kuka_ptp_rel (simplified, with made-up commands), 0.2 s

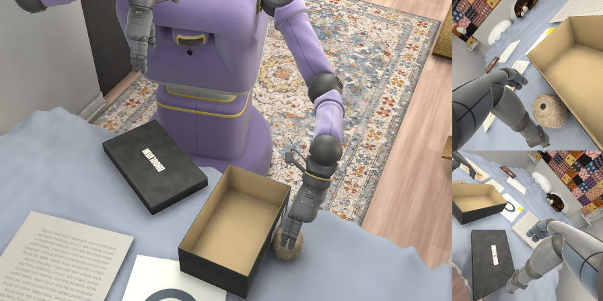R joints 126 20 -73 126 -102 109 -79, 478 -43 906, 0 0 -100, 100 0 0, 83, tips 17 -11 104, 26 92 107, 7 92 107. L joints 73 36 -25 62 50 -69 -10, 761 398 685, 0 -1 -100, -98 20 0, 83, tips 17 15 102, 26 -96 104, 7 -96 104. Torso joints 92. Camera 1445 353 1651, -67 -12 -73, -20 98 2

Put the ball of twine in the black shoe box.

L: PTP_REL {A1 -0.76, A2 -0.55, A3 -0.14, A4 -0.73, A5 -0.13, A6 1.24, A7 -0.55}
L: GRIP(82.0)
